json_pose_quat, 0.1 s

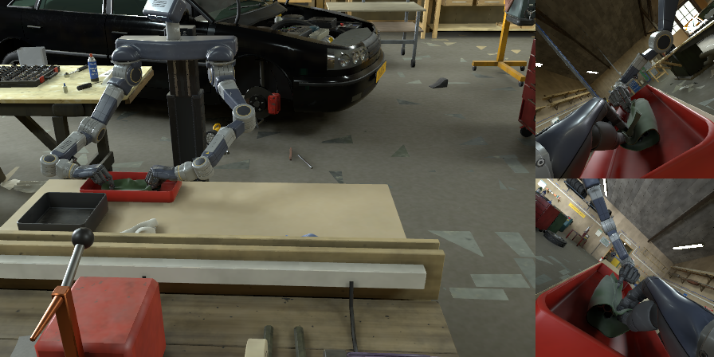R 560 -177 855, 3 63 -78, 0 78 63, 0, tips 14 41 125, 22 53 126, 6 51 127, -10 43 56, -22 42 51. L 560 -23 855, 1 -63 -78, 3 78 -63, 0, tips 6 -44 124, 17 -49 125, 7 -46 63, -11 -44 56, -22 -42 51. Base. Camera 2356 537 1744, -90 -5 -43, -5 100 -1
{"right": {"position": [0.560, -0.177, 0.855], "rotation": [0.015, 0.003, 0.943, 0.332], "gripper": 0.000, "thumb": [0.014, 0.041, 0.125], "index": [0.022, 0.053, 0.126], "middle": [0.006, 0.051, 0.127], "ring": [-0.010, 0.043, 0.056], "little": [-0.022, 0.042, 0.051]}, "left": {"position": [0.560, -0.023, 0.855], "rotation": [0.010, 0.011, 0.943, -0.334], "gripper": 0.000, "thumb": [0.006, -0.044, 0.124], "index": [0.017, -0.049, 0.125], "middle": [0.007, -0.046, 0.063], "ring": [-0.011, -0.044, 0.056], "little": [-0.022, -0.042, 0.051]}, "base": [0.000, 0.000, 0.000]}

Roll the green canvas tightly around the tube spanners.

{"right": {"position": [0.557, -0.179, 0.857], "rotation": [0.017, 0.007, 0.951, 0.309], "thumb": [0.019, 0.072, 0.110], "index": [0.020, 0.036, 0.119], "middle": [0.005, 0.034, 0.117], "little": [-0.021, 0.042, 0.051]}, "left": {"position": [0.557, -0.022, 0.857], "rotation": [0.012, 0.012, 0.950, -0.312], "thumb": [0.018, -0.074, 0.111], "index": [0.023, -0.021, 0.109], "middle": [0.007, -0.044, 0.063], "ring": [-0.011, -0.044, 0.055], "little": [-0.022, -0.042, 0.050]}}
